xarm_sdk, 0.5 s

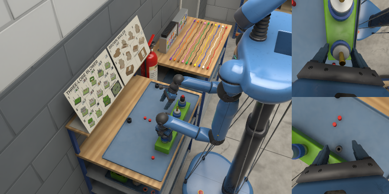R 493 -42 128, 32 28 -91, 67 -74 0, 72. L 387 207 110, -4 -19 -98, -98 18 1, 70. Base. Camera 41 1214 1557, 30 -63 -71, -91 -41 -2
right.set_servo_cartesian([493.1, -42.2, 127.9, 179.8, -25.1, 42.0])
right.set_gripper_position(652)
left.set_servo_cartesian([387.4, 206.9, 109.5, 179.7, -11.3, -100.0])
left.set_gripper_position(635)
base.move(0.0, 0.0, 0.0)

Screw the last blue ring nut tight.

right.set_servo_cartesian([492.9, -42.5, 128.2, 179.8, -25.1, 42.0])
left.set_servo_cartesian([386.3, 205.3, 107.8, 180.1, -0.1, -46.9])
base.move(-0.1, 0.1, 0.0)
